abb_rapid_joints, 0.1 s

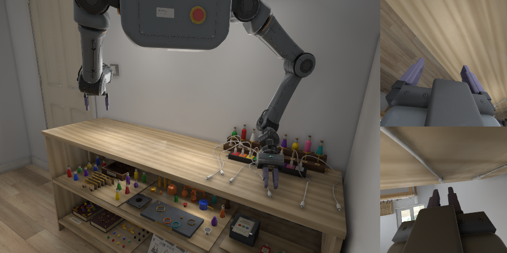R joints 5 61 -87 86 -56 5 124, -124 -353 44, -75 32 -57, -39 -92 0, 23. L joints 26 10 -7 74 54 -105 -51, 544 348 206, 0 0 -100, 0 -100 0, 94. Torso joints 786. Base. Camera -800 120 479, 94 -22 -28, -21 -98 3
T_ROB_R: MoveAbsJ [4.6,61.5,-87.4,85.9,-55.6,4.7,123.9], vmax, fine, tool0;
T_ROB_R: g_MoveTo 23.4;
T_ROB_L: MoveAbsJ [25.6,10.2,-7.1,74.4,53.8,-105.2,-50.7], vmax, fine, tool0;
T_ROB_L: g_MoveTo 94.0;
Set_torso [786.1];
Set_base [0.0,0.0,0.0];

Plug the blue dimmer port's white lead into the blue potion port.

T_ROB_R: MoveAbsJ [4.6,61.0,-87.4,85.1,-55.5,4.6,123.8], vmax, fine, tool0;
T_ROB_L: MoveAbsJ [25.6,10.1,-7.0,74.4,53.8,-105.1,-50.7], vmax, fine, tool0;
